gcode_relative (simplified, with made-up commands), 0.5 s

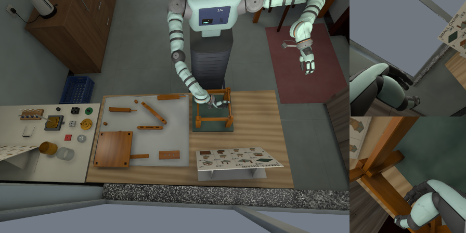R 588 85 935, -2 100 -1, 1 -1 -100, 31, tips 12 15 104, 17 59 105, 3 59 105. L 517 443 1164, 37 24 -89, -89 -16 -42, 25, tips 13 -21 104, 18 -59 106, 3 -58 106. Base. Camera 1098 -117 2007, -37 -12 -92, -3 99 -12

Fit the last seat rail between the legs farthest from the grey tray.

T1 G91 G1 X0.2 Y0.8 Z-10.2 A0.0 B0.0 C0.0 S15.8
